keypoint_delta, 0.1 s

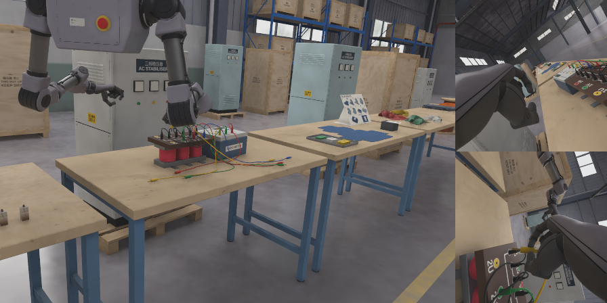R -238 329 1670, -22 74 64, -95 -30 3, 1, tips 15 34 108, 22 55 109, 5 45 62, -12 43 56, -28 41 51. L -534 268 1832, 48 80 37, -59 60 -53, 10, tips 15 -29 108, 22 -64 109, 5 -44 75, -11 -40 66, -27 -37 59. Base. Camera 552, 2 26 97, 100 -7 0

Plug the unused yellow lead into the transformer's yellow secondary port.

R501521516489481517498485513t502507497i500494496m500500500r500500500l500500500 L500500500497503498502498503t500500500i500500500m500500500r500500500l499500500
